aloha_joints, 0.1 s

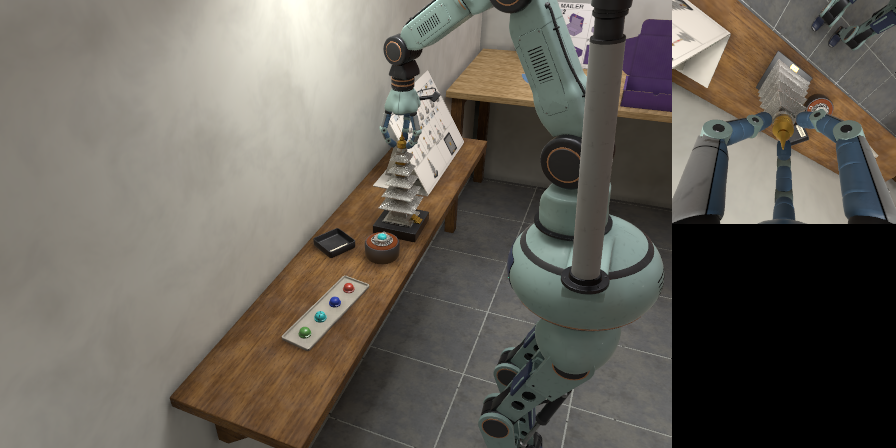R joints 18 17 106 2 53 -115, 436 -140 279, 0 0 -100, -11 99 0, 33, tips 0 -24 146, 21 12 146, -21 12 147. Torso joints 309. Base. Camera -70 1236 961, 39 -74 -54, -90 -44 -5
[0.312, 0.289, 1.849, 0.036, 0.916, -2.015, 0.23, 0.000, -0.024, 0.146, 0.021, 0.012, 0.146, -0.021, 0.012, 0.147, 0.309, 0.000, 0.000, 0.000]

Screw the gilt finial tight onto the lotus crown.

[0.312, 0.289, 1.849, 0.035, 0.916, -2.485, 0.23, 0.000, -0.024, 0.146, 0.021, 0.012, 0.146, -0.021, 0.012, 0.147, 0.309, 0.000, 0.000, 0.000]
